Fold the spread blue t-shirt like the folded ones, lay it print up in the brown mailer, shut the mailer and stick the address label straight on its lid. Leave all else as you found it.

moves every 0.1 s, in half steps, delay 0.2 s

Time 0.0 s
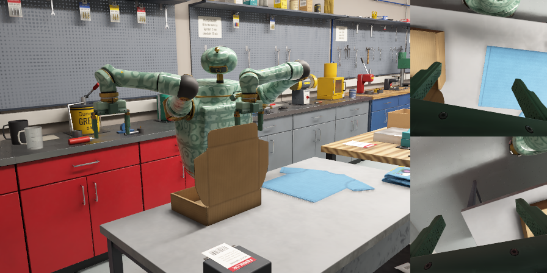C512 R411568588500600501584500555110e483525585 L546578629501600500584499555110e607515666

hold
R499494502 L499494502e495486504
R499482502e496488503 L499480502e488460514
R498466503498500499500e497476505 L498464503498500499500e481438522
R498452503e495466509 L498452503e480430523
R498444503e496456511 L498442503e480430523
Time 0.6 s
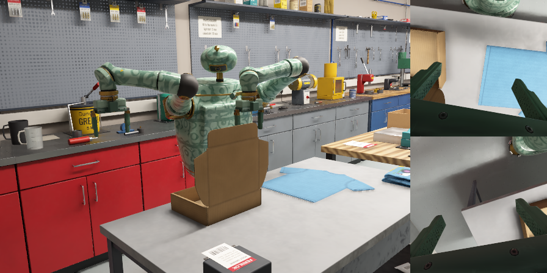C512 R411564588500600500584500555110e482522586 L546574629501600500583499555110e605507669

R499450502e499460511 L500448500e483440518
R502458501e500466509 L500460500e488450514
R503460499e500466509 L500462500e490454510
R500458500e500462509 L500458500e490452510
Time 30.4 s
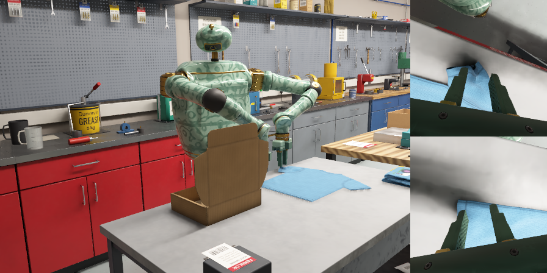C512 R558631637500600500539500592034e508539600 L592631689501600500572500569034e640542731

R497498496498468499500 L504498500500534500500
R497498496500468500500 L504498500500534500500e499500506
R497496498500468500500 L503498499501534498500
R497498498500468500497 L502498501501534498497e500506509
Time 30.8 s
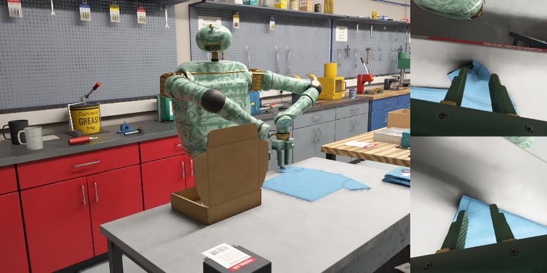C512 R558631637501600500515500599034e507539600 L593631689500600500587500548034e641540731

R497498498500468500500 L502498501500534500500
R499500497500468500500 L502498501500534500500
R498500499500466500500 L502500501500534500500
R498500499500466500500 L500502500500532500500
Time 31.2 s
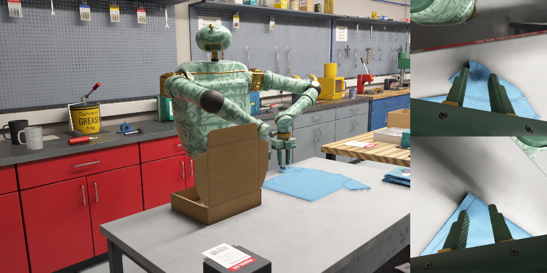C512 R557631636500600500494500600031e506540599 L594631689500600500596500528031e641541732

R498500499500466500500 L500502500500530500500
R499502497498466499500 L501502498500530500500
R497504496498466499500 L501502498500530500500
R497506498500466500500 L500504500501530498500
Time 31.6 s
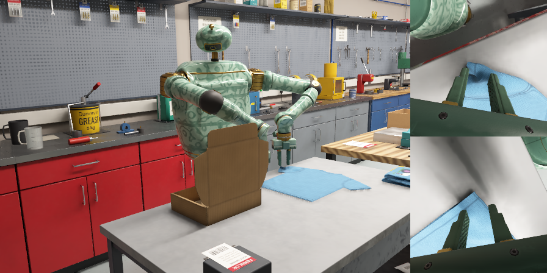C512 R557631636500600500466500594031e505541599 L594631689500600500600500501031e641541732

R498506499500468500500 L500504500501528498500
R500504500500470500500 L500504500500526500500e497508505
R500504500500476500500 L502504501500522500500
R499502502500484500500 L501504503500516500500
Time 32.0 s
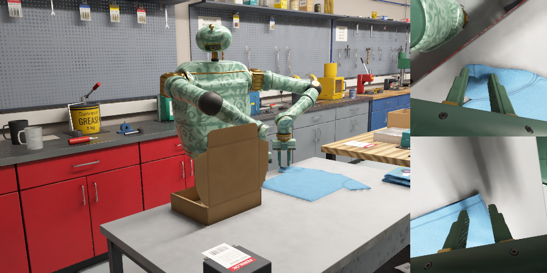C512 R557632635500600500444500583031e505542599 L594632689501600500598499479031e641541731

R498502499500492500500
R498500499 L497500501500502500500
L497500501500500500497
L499500502500500500496
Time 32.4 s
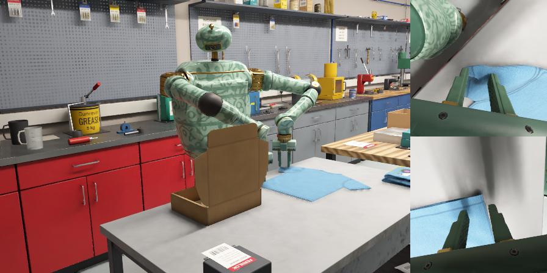C512 R556633635500600500436500577031e505543599 L594633689500600500595500470031e640542732

hold
L500498500500500500503
hold
hold
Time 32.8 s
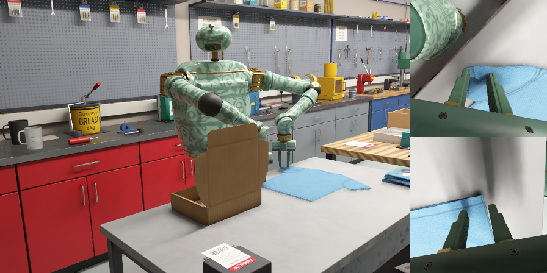C512 R556633635500600500436500577031e505543599 L594633689500600500595500470027e640542732

hold
R501506498500500500497 L497504494
R503512495 L494510485
R504514493 L495512481
R503512495 L496510482
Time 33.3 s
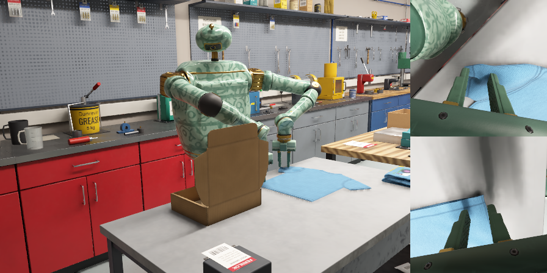C512 R557634635500600500436500577028e505544599 L594634688500600500595500470030e640543729

hold
hold
L498500499
R500500500 L498500499
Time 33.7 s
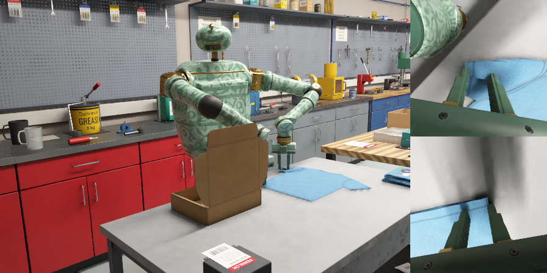C512 R557636634500600500436500577028e505545600 L593635685500600500595500470030e640544727

hold
R500502500 L500500500
R499502502 L500502500
R499504502 L500504500
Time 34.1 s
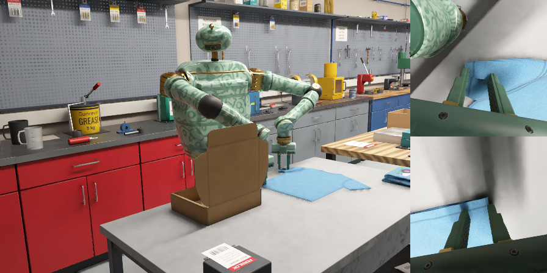C512 R557636634500600500436500577028e505545600 L593635685500600500595500470030e640544726

R500506500 L499504502
L499504502
R500504500 L500504500
L500504500
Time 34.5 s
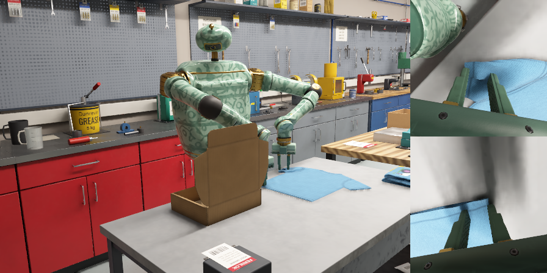C512 R557637634500600500436500577028e505545600 L593636685500600500595500470030e640544726

hold
hold
L500504500
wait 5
R500504500500500500497 L502504501500500500495
R501504498
R501504498500500500495 L504504500500500500496
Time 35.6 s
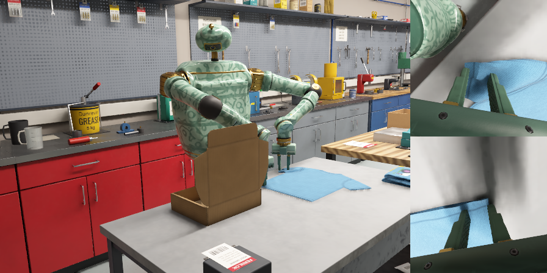C512 R557637634500600500436500577025e505546600 L593636685500600500595500470025e640544726

R502504497 L505504498
R502504497500500500496 L507504499501500498496
R503504495 L507504499
R502504497502500501496 L505504498500500500495
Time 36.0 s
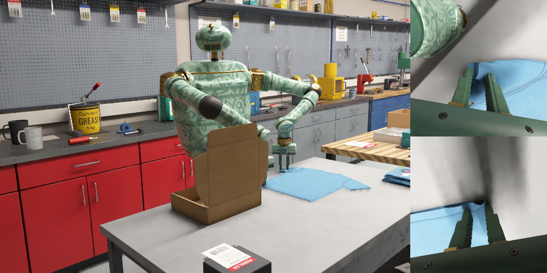C512 R558637633501600500436501577016e505546600 L594636685500600500595500470017e640544727

R502506497 L505504498
R502504497500500500497 L507504499499500497496
R503504495 L508504498
R503504495500500500497 L505504498500500500497
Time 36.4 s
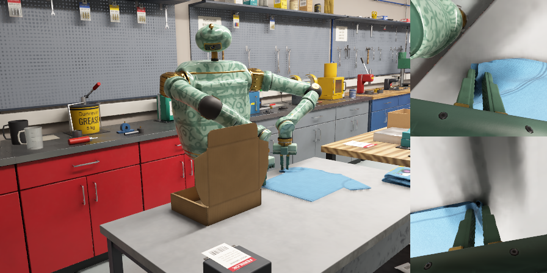C512 R558637633501600500436500577009e505546600 L594636685500600500595500470008e640544727

L505504498
R502506497 L507504499
R503504495 L507504499
L505504498
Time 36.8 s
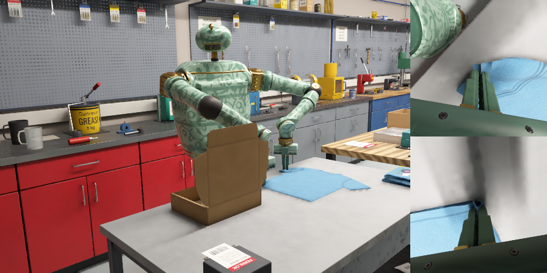C512 R559637632501600500436500577003e505546600 L595636685500600500595500470004e640544727

hold
hold
hold
R501506498
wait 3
R501502498 L503496499500502500500
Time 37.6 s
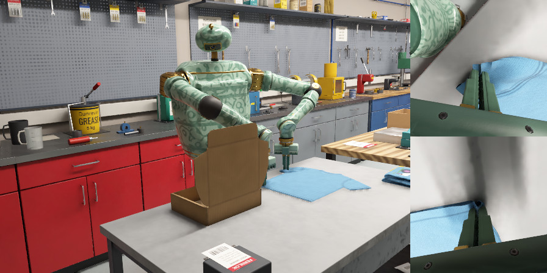C512 R559637632501600500436500577003e505546600 L596636684500600500595500470004e640544727

R501500498501500503500 L504484497501506503500
R502496497503500504500 L503472495503510504500
R502492497504500505500 L504464493503512506500
R502488497504500505500 L509458489502514508500
R504486497504500505500 L513458484504516509500
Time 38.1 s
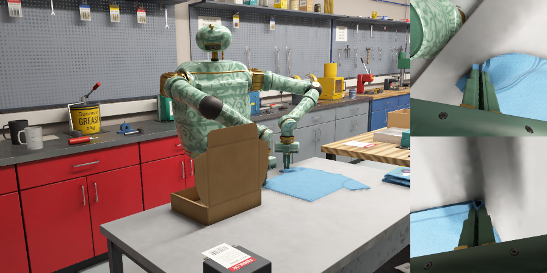C512 R559636631499600501436499577003e505546600 L596633684498600501594502466003e641542728

R505488496506500506500 L518462480506518510500
R506490494509500505500 L520464477506520510500
R507490492507500504500 L524468474506520510500
R507492492506500506500 L524472472506520510500
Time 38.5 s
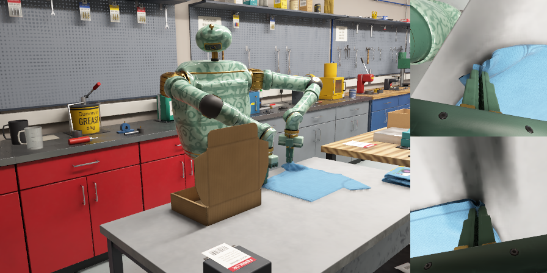C512 R560634630495600506436492577003e505545600 L600624680491599505588510454003e642535729

R508492490507500508500 L525478471508522511500
R507494492508500507500 L527482467508522511500
R508496490508500507500 L528486465509522509500
R508496490508500507500 L528488465509522509500
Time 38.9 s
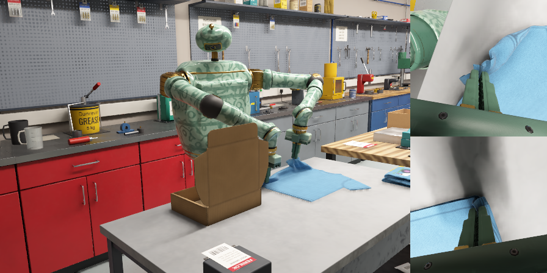C512 R562632629490599511437485576003e506545601 L605619674485598512579519441003e642532724

R508496490506500506500 L527494467509524509500
R508498490506500506500 L527500467509524509500
R508500490508500507500 L527504467510522508500
R508500490508500507500 L528506465510522508500
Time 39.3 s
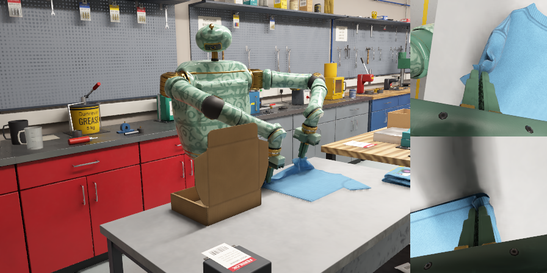C512 R563631626486598517438478575003e508546603 L611617666480596521566529430003e641532715

R508500490508500507500 L527510467510522508500
R507500492508500507500 L526516469510522508500
R507502492506500506500 L525522471510522506500
R507506492506500506500 L524526472510522506500
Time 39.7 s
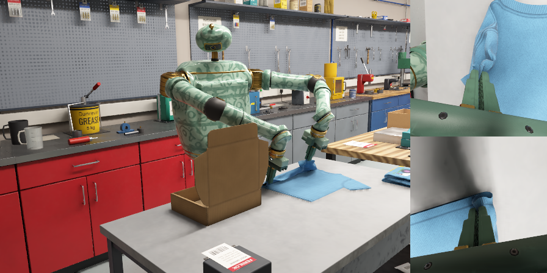C512 R565631624481595523439470573003e511549605 L617619659479592532551539423003e637535703

R506506494506500506500 L521532475509522505500
R505506496506500506500 L516536479510520503500
R504506497506500506500 L512538486508516502500
R501506498504500505500 L508538490506514501500
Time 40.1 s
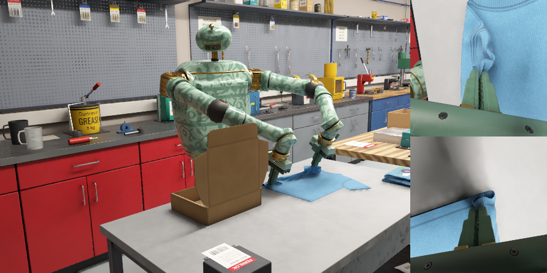C512 R566632623477593528440464572003e514551609 L622625653480588543536547420003e630542691

R500504500503500502500 L505532496504512500500
R500504500 L503522499504508500500
R500502500 L502512501
R500500500499500502500 L500504500
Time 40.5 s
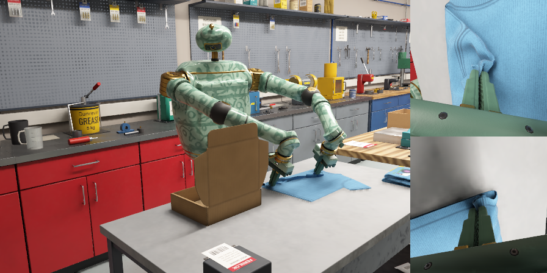C512 R567634622474591531441460570003e516553612 L624632651483585549528552419003e624548685

hold
hold
hold
R505498496
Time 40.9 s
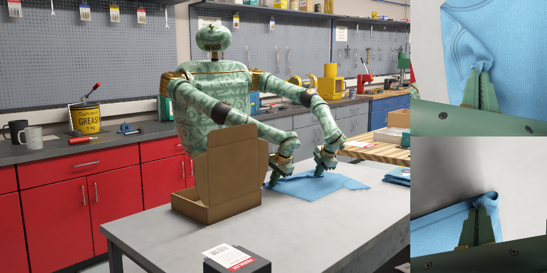C512 R567634622474591531442459570003e516553613 L624633651484585550527552419003e624549685

R509498491
R512500486
R514500483
R515500481496500495500
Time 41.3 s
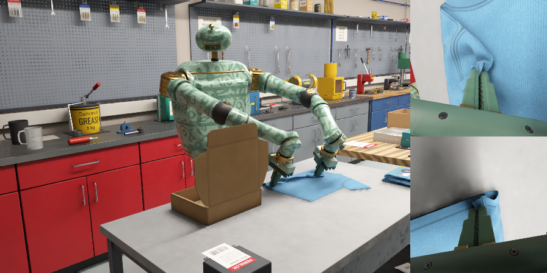C512 R568634621473591531442459570003e518554615 L624633651484585550527552419003e624549685

R515502485491500491507 L500500500500500500507
R510502487490500492500 L499500497498500499500
R508500490494500494512 L501500494497502498512
R509498491494500494500 L503500490492500498500e507490504
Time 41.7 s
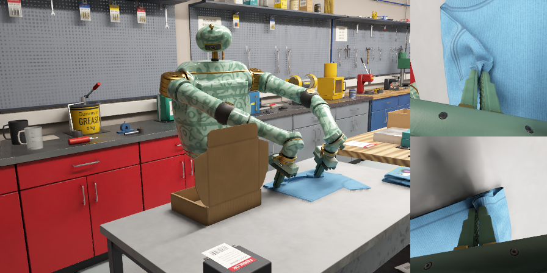C512 R571634617477593528440464572009e519554616 L624633651484585550527552419010e624549685

R510496490492500493510 L505500487489500496510e509488505
R510496487490500492500 L506500485487500495500
R510498487490500490500 L505498482485500494500
R511500488491500491500 L506498481483500493500
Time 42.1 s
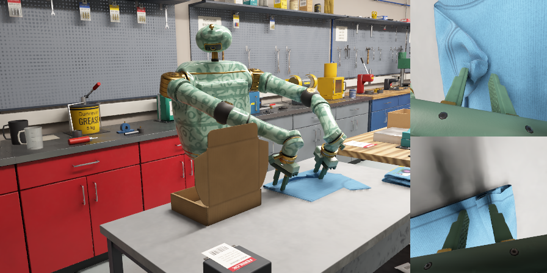C512 R573634615480595524439469573032e519553615 L625633649485588545528547417032e625547685

R512498486490500492500 L507498479482500495500
R512494486490500492500 L507496479482500495500
R512488486490500492503e495480488 L509490480483500493500
R511480488491500491500e496474482 L506480481485500494500
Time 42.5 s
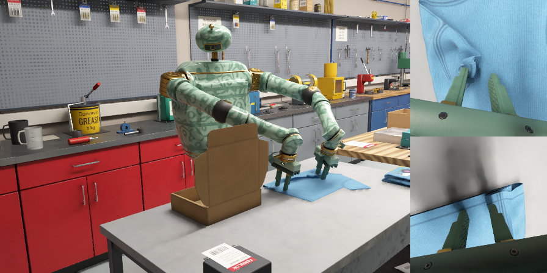C512 R575634612486598517437478575032e517551613 L626633644489593535529536412032e627546688

R508470490492500493500 L505472482486500497500
R507464492494500494500 L506466485489500496500
R506462494 L504462489490500497500
R502464497498500499500 L502464492492500498500
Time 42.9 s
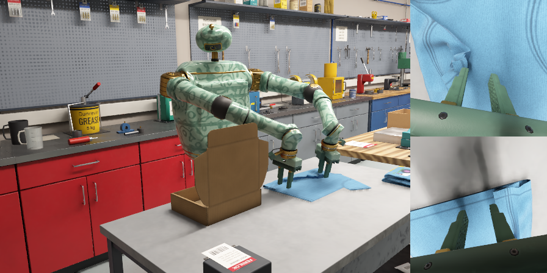C512 R578629609492599509436487576035e516545609 L628629640493597522530524408032e631541692

R500468500498500499500 L500468496
R500480500 L500480500
hold
hold
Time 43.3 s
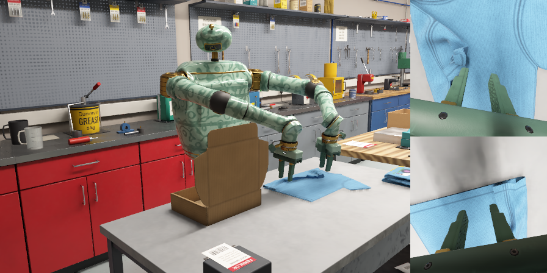C512 R578622608493599508436490576035e515541607 L628623638494598518531519407032e633538694

hold
hold
R497498501 L497498501
R496498500 L496498500 B501502500
R494500499 L494498499 B501503499
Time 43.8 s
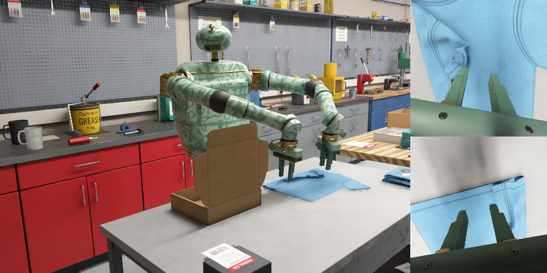C512 R578622608493599508436490576035e515541606 L628622638494598518531519407032e633538694

R494500499 L494500499 B501504499
R491500500 L488500500 B501505499
R489498499500498500500 L487500499 B502507498
R488498498 L487500499500498500500 B503508498
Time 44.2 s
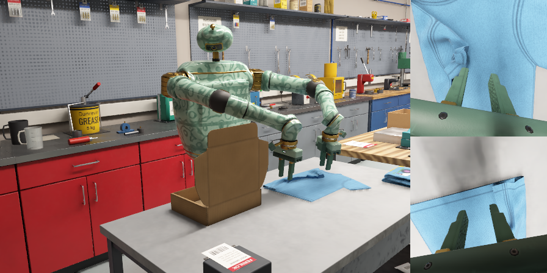C512 R578622608493599508436490576035e515541606 L628622638494598518531519407032e634538694

R486500497 L485500498 B503508498
R483500497 L482498499 B503509498
R480498496 L479498500 B503511497
R480498496500498500500 L479498500500498500500 B503512497
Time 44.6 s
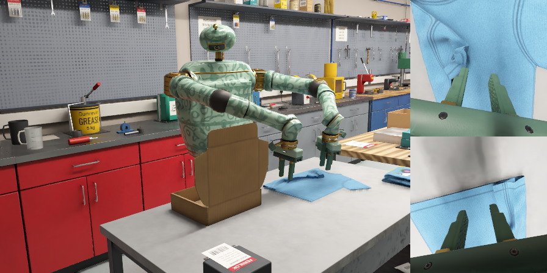C512 R578622608493599508436490576035e515540604 L628622638494598518531519407032e638538694

R480500498 L480500498 B504512497
R479500497 L477498496e497492494 B504513497
R476500494 L474498497500498500500e496492491 B504514497
R475498495500498500500 L473498499 B505514496
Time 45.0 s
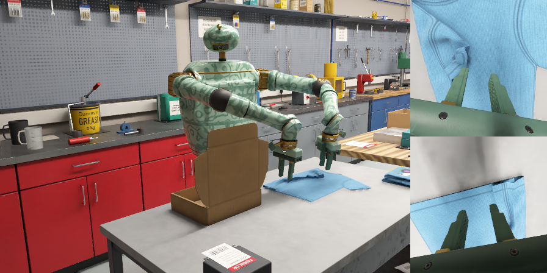C512 R578622609493599508436490576035e515539603 L628622638494598518531519407032e641538693

R474498497 L473500499 B505515496
R473500494500498500500 L472500496500498500500 B505516496
R473500494 L471500498 B505516496
R472498496500498500500 L471498498 B505516496
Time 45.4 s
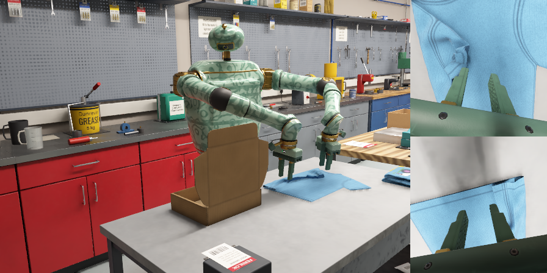C512 R578622608494600508436490576035e516538601 L628622638494598518531519407032e647536691

R471500495e480490487 L470498497 B505516496
R472500493 L470498497500498500500 B505516496
R473498494502498501500 L471500498 B505517496
R473498494 L471500498500498500500 B505517496
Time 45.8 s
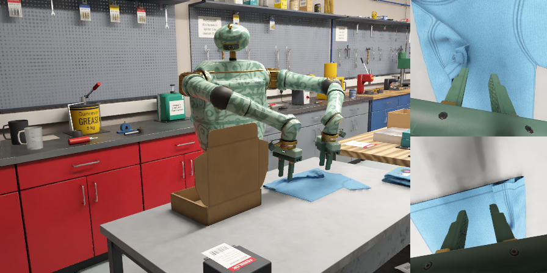C512 R578622609494600507436490576035e516537600 L628622638495598518530519407032e652536690

R472500496500498500500 L469500499 B505516496
R471500495 L469498499500498500500 B505516496
R472500493500498500500 L471498498 B505516496
R475498495 L474498497 B505515496
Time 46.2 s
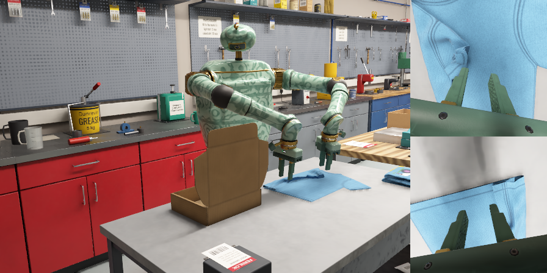C512 R578622609494600508436490576035e517535600 L628622638495598518531519407032e658536688

R477498496499498502500 L473500499499498502500 B505515496
R475500495 L473500499 B504514497
R477500496 L476500498 B504514497
R479498497500498500500 L476498498 B504513497
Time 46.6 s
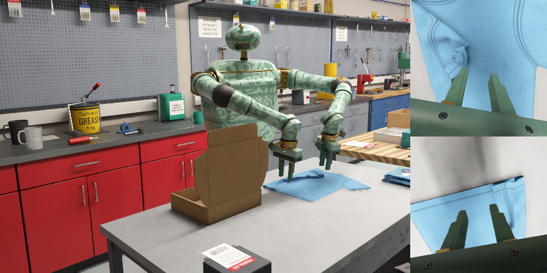C512 R579622609493600507436490576035e518535600 L628622638494598518531519407032e662537686

R480498496 L479498497500498500500 B504512497
R480500496 L480500498 B504511497
R481500497 L482500499 B503510497
R485500498 L482498499 B503509498
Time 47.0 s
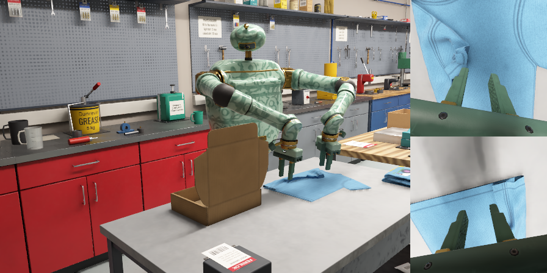C512 R579622609493600507436490576035e518534601 L628622638494598518531519407032e665537684

R487498499500498500500 L484498500 B503509498
R488498498 L487498499 B502508498
R490500497 L491500500500498500500 B501506498
R491500500 L491498500 B501505499
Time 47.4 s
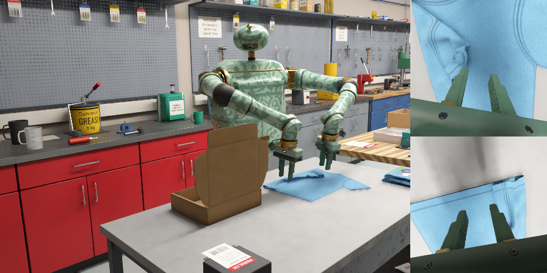C512 R579622609493600507436490576035e518534601 L628622638494598518530519407032e668537683

R491498500 L491500500 B501504499
R496498500
L497500501 B501501500
R497500501
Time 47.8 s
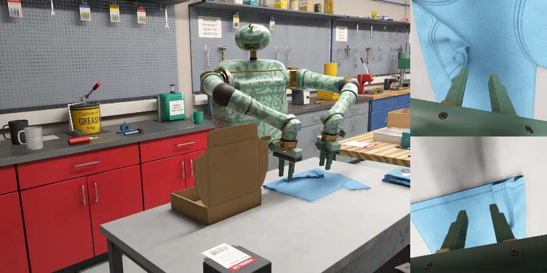C512 R579622609493600507436490576035e518534602 L628622638494598518531519407032e669537682

hold
hold
hold
R507500492 L509500491498502499500
R514500483498500499497 L521500482496504500500
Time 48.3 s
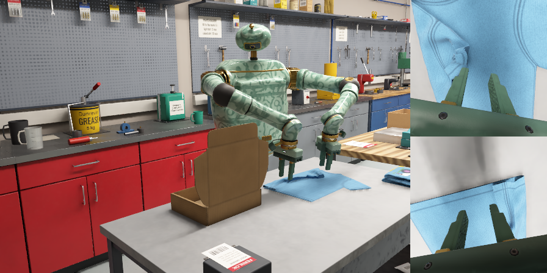C512 R579622609493600507436490576035e518534601 L628622638494598518531519407032e670537682

R524500474497500496500 L533500473492506498500
R530500466496500495496 L542500466490508497497
R536502460494500494500 L547502460489510496500
R538504457494500494500 L552502456486512497500
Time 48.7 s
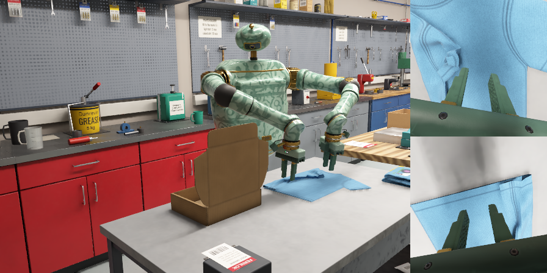C512 R581622605494600507436491576032e520535602 L632622635495599515528516405032e670538682

R538506457494500494500 L553504454484512496500
R537508459492500493500 L555508455484512496500
R534514459 L552512456489510496500
R532518463495500497500 L548516458492506498497
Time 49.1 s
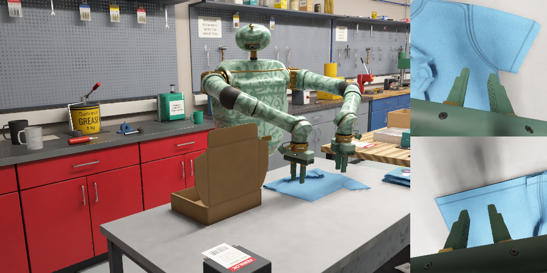C512 R589623596498600503436496577029e525537603 L643623625498600506521506402029e670540683

R527526467 L542524462494502499497
R522528473 L535532469
R514528483 L525532480
R508522490 L514526487
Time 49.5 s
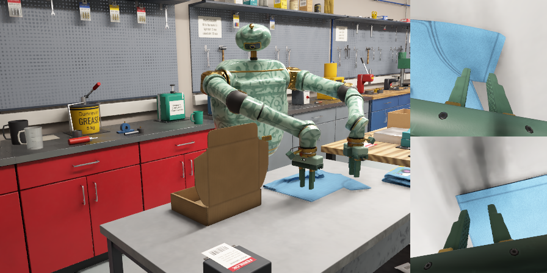C512 R596628587499600500436499577029e534544607 L654627615500600500516500401026e665546681

R504512497 L506512494
hold
R500500500 L500500500
L500500500
